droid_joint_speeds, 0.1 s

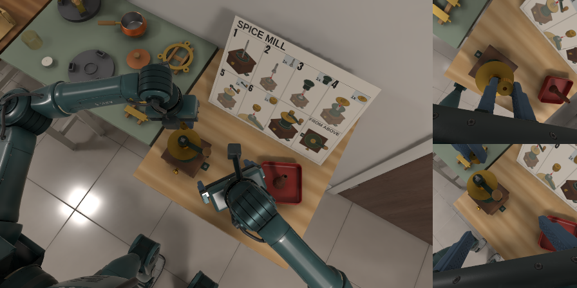R joints 76 35 -61 116 -103 85 19, 445 -41 237, 29 41 -86, 83 -55 1, 109. L joints 87 32 -73 91 -94 96 84, 512 118 215, 10 -12 -99, 44 -89 15, 25. Torso joints 418. Base. Camera 304 -106 927, 27 17 -95, 52 -86 0

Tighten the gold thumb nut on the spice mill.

[-0.07, 0.34, 0.11, 0.21, 0.09, 0.01, 0.03, 0.00, 0.00, -0.17, -0.16, -0.03, 0.03, 0.24, 0.16, 0.86, 0.000, 0.000, 0.000, 0.00]
